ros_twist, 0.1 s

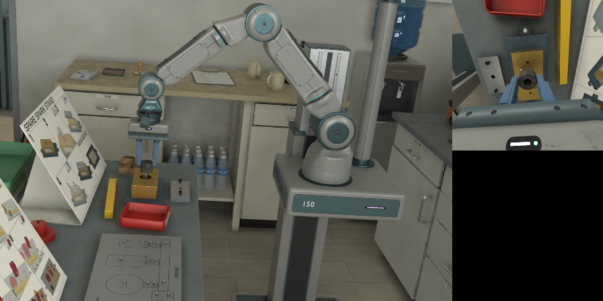R 100 -542 111, 0 -1 -100, 2 -100 1, 34. Base. Camera 1688 -457 734, -94 8 -34, 6 99 9

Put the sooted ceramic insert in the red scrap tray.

twist: {linear: {x: 0.205, y: 0.016, z: 0.000}, angular: {x: 0.00, y: 0.00, z: 0.00}}
gripper: {position: 0.024}
cmd_vel: {linear: {x: 0.000, y: 0.000}, angular: {z: 0.00}}
